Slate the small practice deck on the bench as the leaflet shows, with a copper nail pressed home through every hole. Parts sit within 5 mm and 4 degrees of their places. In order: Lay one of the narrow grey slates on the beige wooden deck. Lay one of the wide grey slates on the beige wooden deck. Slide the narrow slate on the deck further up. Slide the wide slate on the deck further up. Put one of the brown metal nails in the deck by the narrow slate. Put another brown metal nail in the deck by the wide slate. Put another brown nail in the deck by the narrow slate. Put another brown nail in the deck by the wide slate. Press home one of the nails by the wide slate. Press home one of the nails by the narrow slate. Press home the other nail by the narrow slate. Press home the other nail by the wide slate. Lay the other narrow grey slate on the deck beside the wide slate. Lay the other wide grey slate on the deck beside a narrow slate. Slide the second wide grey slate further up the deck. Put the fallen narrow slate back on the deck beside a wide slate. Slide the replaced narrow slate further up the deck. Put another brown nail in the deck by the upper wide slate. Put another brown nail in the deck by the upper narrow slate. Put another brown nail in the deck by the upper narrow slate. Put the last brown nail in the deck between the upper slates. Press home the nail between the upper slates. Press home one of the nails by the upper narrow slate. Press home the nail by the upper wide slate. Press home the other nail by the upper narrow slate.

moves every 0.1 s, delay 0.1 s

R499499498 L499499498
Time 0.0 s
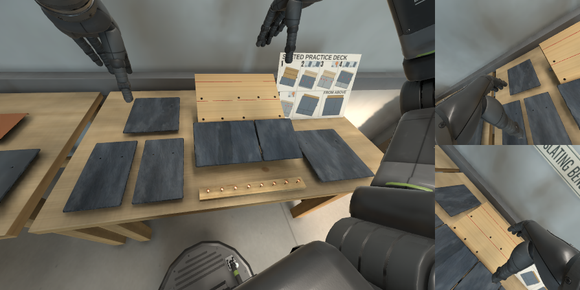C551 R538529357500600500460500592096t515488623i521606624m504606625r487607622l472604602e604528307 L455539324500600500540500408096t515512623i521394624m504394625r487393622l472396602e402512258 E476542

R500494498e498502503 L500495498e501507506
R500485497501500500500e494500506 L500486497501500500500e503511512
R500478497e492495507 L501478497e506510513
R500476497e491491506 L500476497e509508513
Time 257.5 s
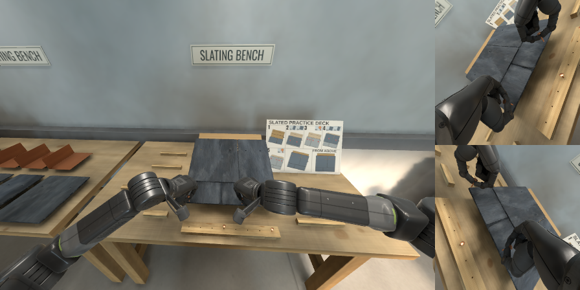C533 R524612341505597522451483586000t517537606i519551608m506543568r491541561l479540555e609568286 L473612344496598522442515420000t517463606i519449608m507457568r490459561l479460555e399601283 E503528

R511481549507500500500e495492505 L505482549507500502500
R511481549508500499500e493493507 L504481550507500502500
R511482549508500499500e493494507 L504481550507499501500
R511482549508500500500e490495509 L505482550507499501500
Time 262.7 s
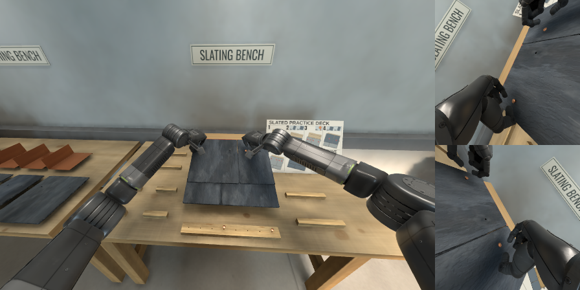C533 R539598395506589545451464579012t517527606i518565608m506543574r490540566l479539560e599564293 L477598398490590541442529424010t517471607i517435608m507457574r490460566l478461560e422588302 E503528

R510512454495500500500 L521512454495500499500e492515490
R510513451495499500500 L522512452496500499500
R510513450494499500500e528502476 L521513451496501499500
R509514450494500500500e526501476 L521513451495501499500
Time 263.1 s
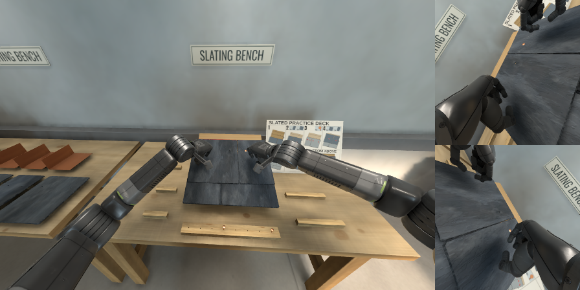C533 R544604375506592538451469581010t518529606i518565608m506543574r490540566l479539560e611566284 L486604378492593536442525422010t517471607i517435608m507457574r490460566l478461560e419595298 E503528

R509513450494500500500e524501475 L522513451495500499500
R509513451494500500500e523501474 L522512452495500499500
R510513451494500501500 L522513452495500499500
R509514451494500501500 L521513452495501499500
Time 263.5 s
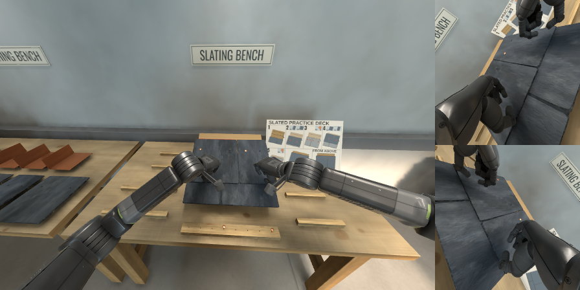C533 R548610354506595531451475584010t518529606i518565608m506543574r490540566l479539560e621566273 L495609358493595530443521421010t517471607i517435608m507457574r490460566l478461560e420602294 E503528

R509514450495500500500 L521513451495501499500
R508515451495500500500 L520514452495500499500
R506521454493500500500 L517519454495500499500
R503527459492500500500 L511525457494501499500
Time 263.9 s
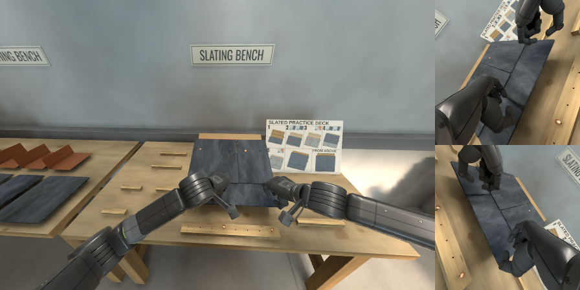C533 R551616336505597525451480585010t518529606i518565608m506543574r490540566l479539560e627568263 L503615340495597524443517420010t517471607i517435608m507457574r490460566l478461560e423608291 E503528

R500530469493500500500 L504530466494501499500e496516482
R498529478495500500500 L499531475495500499500e491514482
R498526487 L498529485497500499500
R499524494 L499526493
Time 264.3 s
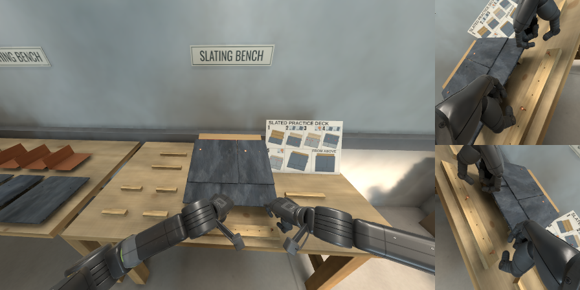C532 R551629324505598517451488587010t518529606i518565608m506543574r490540566l479539560e630571257 L505628327497598517442512419010t517471607i517435608m507457574r490460566l478461560e422615284 E503528

R500522498499500500500e498506502 L499523498
R499519500 L499519499
R499510501 L499512500
R499503499
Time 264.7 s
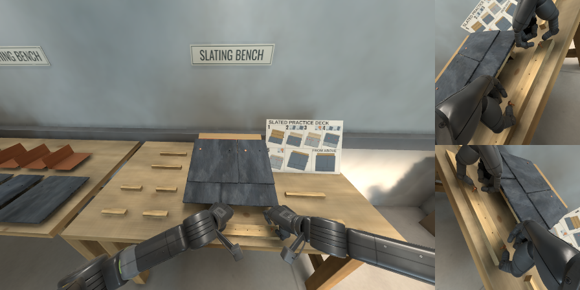C533 R552637323505599516451489587010t518529606i518565608m506543574r490540566l479539560e629574257 L505637325497599517442512419010t517471607i517435608m507457574r490460566l478461560e420619279 E503528

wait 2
L499499499
hold
R499499500
R498498501 L498499499
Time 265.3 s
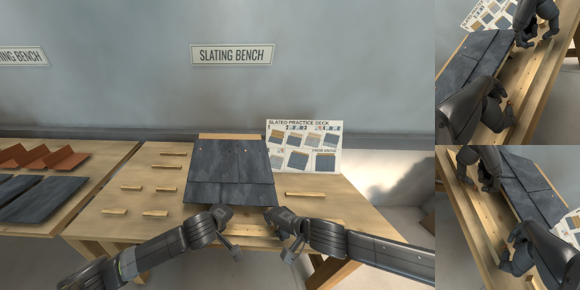C533 R552638323505599516451488587010t518529606i518565608m506543574r490540566l479539560e629574257 L505638326497599517442512419010t517471607i517435608m507457574r490460566l478461560e420619279 E503528

hold
R499499500
hold
hold
R499502499 L499502499
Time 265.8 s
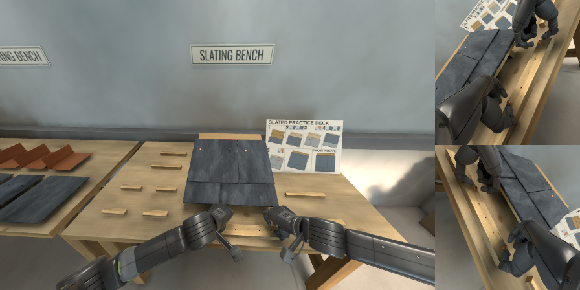C533 R551638323505599516451488587010t518529606i518565608m506543574r490540566l479539560e629574258 L505638325497599517442512419010t517471607i517435608m507457574r490460566l478461560e420619279 E503528

R498504498 L499505499
R497506498 L499507499
R497506499 L499506500
R498503499 L499503500
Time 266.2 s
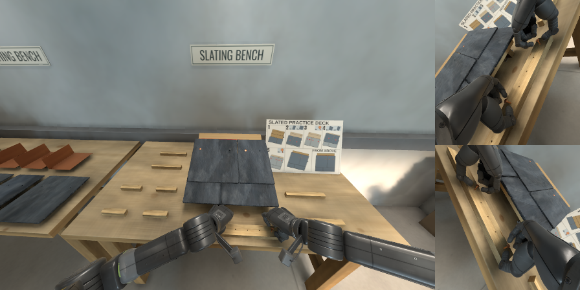C533 R551640323505599516451489587010t518529606i518565608m506543574r490540566l479539560e628575258 L505640325497599517442512419010t517471607i517435608m507457574r490460566l478461560e420619278 E503528

hold
hold
Ri500497499 Lt500497500i500502500
Rt500502500i500495499 Lt500495500i500505500
Rt500503500i500495500
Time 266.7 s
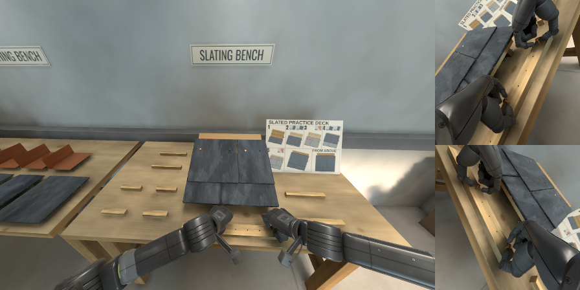C533 R551641323505599516451488587008t518529606i518562608m506543574r490540566l479539560e628576258 L505641325497599517442512419007t517469607i518437608m507457574r490460566l478461560e419620277 E503528

Rt500504500i501495500 Li500505500
Ri501495500 Li500505500
Rt500503500i501495500 Lt500499500i500505500
Rt500503500i500495500 Lt500498500i500505500
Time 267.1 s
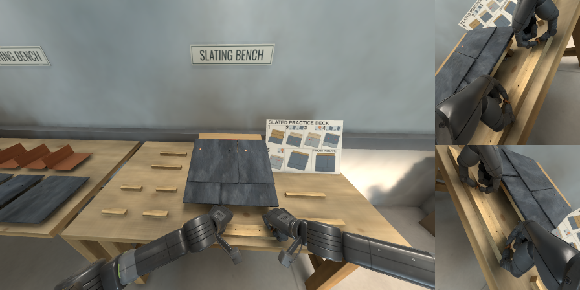C533 R551640323505599516451488587002t518533606i519557608m506543574r490540566l479539560e628576258 L505641325497599517442512419002t517466607i518442608m507457574r490460566l478461560e419620277 E503528

Rt500503500i500495500 Lt500497500i500505500
Rt500503500i500496500 Lt500497500i500505500
Rt500503500 Lt500497500i500504500
Rt500504500i500499500 Lt500497500
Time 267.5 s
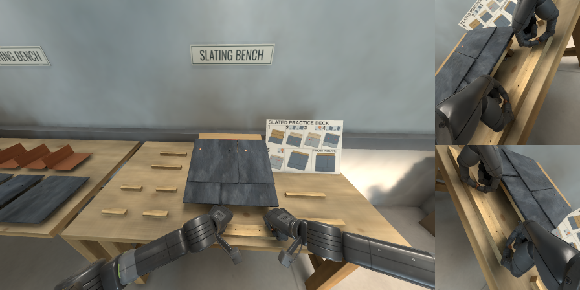C533 R551640323505599516451488587000t518536606i519552608m507543574r490540566l479539560e628576258 L505641325497599517442512419000t517463607i519447608m507457574r490460566l478461560e419620277 E503528

Rt500500499i500498498r500500499l500500499 Lt500500498i500502498r500499499
Rt500500499i501497498m500500498r500500497l500501498 Lt501499498i501502498m500500498r500500498l501500498
Rt500501499i501496498m500500497l500500497 Lt501498498i501504497m500500497r500500497
Rm500500497r500500497 Li501503499m500500497r500500497l501500497
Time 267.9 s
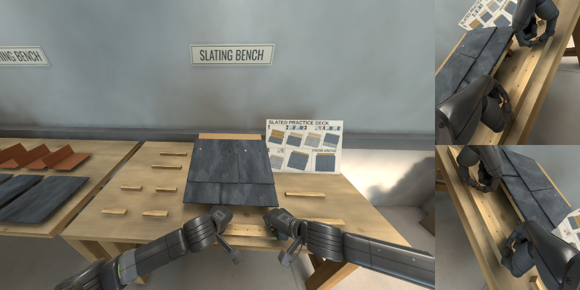C533 R551640323505599516451488587000t518536606i519551607m507543573r490540564l479539558e628576258 L505641325497599517442512419000t517463606i519448608m507457573r491460565l479461559e419620277 E503528

Rt500503499m500500497r500501498l500501498 Li500503499m500500497r500500497
Rr500501498 Lr499499498l500499498
Rm500501498l500501499 L499498499t500497499m500500498r499499498
R499493499 L499493499l500499499
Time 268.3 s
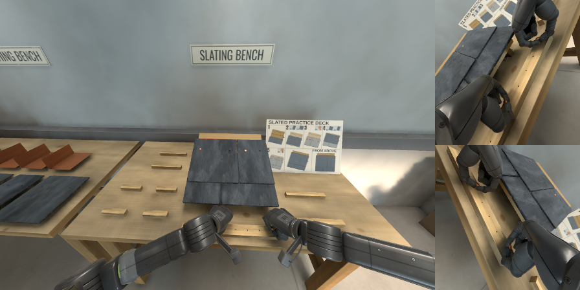C533 R551640323505599516451488587000t517537606i520551608m507543569r490541562l478540556e628576258 L505641325497599517442512419000t518463606i519449608m507457569r490460562l479460556e419620277 E503528

R499487499 L499487499
R500483500 L500483499
R500484499 L500484499
R499490499
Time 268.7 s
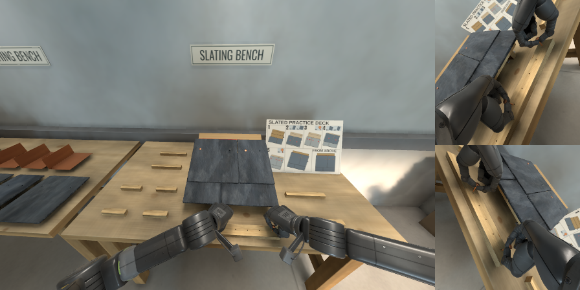C533 R551636323505599516451488587000t517537606i520551608m507544568r490541561l478540555e629574258 L505636325497599517442512419000t517463606i519449608m507457568r490459561l479460555e420619279 E503528

R499496500 L499496500
hold
hold
R499484501 L500485501
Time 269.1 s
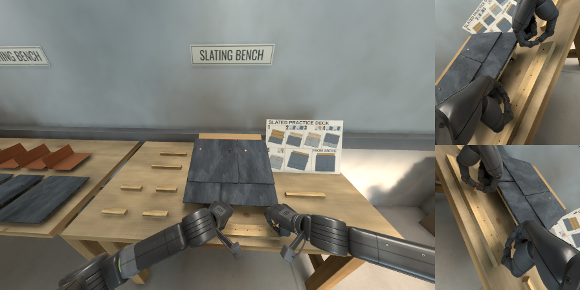C533 R551634323505599516451488587000t517537606i520551608m507544568r490541561l478540555e629573258 L505634325497599517442512419000t517463606i519449608m507457568r490459561l479460555e421618280 E503528

R499469505 L501470504e507488516
R499458512501500500500 L503459510501500500500e511482523
R499456520502500500500 L504457518502500500500
R500463532504500500500 L505463531505500500500
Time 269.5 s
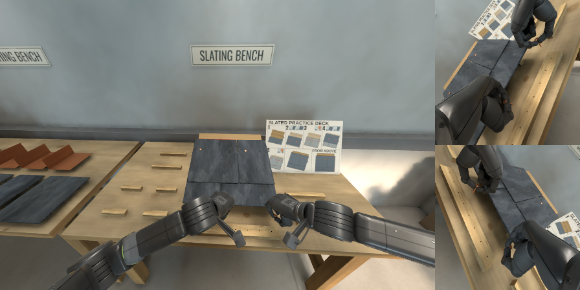C532 R551622326505598517451488587000t517537606i520551608m507544568r490541561l478540555e629569259 L506622329497598518442513419000t517463606i519449608m507457568r490459561l479460555e423614286 E503528

R500472543506500500500e491490519 L505472542507500500500
R500479549507500499500 L505479547508500500500
R500480551507500499500 L505480549509500499500
R501481551507500500500 L505481549510500499500
